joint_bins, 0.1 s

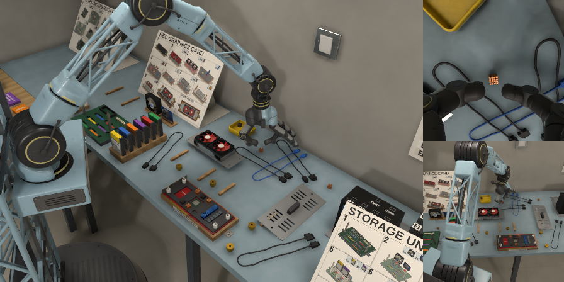R joints -15 44 -13 92 11 41 13, 806 75 36, 8 -2 -100, 96 -27 8, 21, tips 0 -23 158, 30 124 157, 0 21 160, -30 124 157. Torso joints 436. Base. Camera 275 -1038 983, 23 76 -61, 96 -28 0

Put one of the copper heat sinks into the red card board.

128 129 128 128 128 126 128 36 128 128 128 128 128 128 128 128 128 128 128 128 128 128 128 128
